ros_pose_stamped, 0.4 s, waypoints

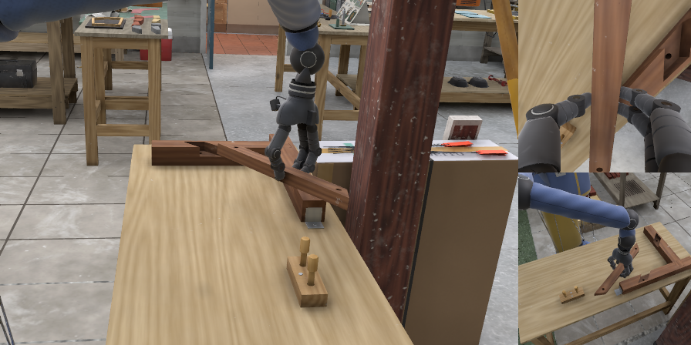R 819 -154 129, -11 -4 -99, 96 24 -12, 37, tips 0 -30 175, 15 30 177, -15 30 177. Base. Camera 134 -1279 644, 44 82 -37, 89 -45 6
pose: {position: {x: 0.8186, y: -0.1541, z: 0.1288}, orientation: {x: -0.613, y: -0.788, z: 0.051, w: 0.031}}
gripper: {position: 0.0375}
thumb: {thumb_x: 0.0000, thumb_y: -0.0299, thumb_z: 0.1752}
index: {index_x: 0.0152, index_y: 0.0302, index_z: 0.1774}
middle: {middle_x: -0.0152, middle_y: 0.0299, middle_z: 0.1770}
base: {forward: 0.0000, left: 0.0000, turn_left: 0.000}

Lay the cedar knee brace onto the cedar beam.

pose: {position: {x: 0.8442, y: -0.0029, z: 0.1297}, orientation: {x: -0.534, y: -0.842, z: 0.061, w: 0.047}}
gripper: {position: 0.0234}
thumb: {thumb_x: 0.0000, thumb_y: -0.0009, thumb_z: 0.1634}
index: {index_x: 0.0152, index_y: 0.0062, index_z: 0.1695}
middle: {middle_x: -0.0152, middle_y: 0.0060, middle_z: 0.1693}
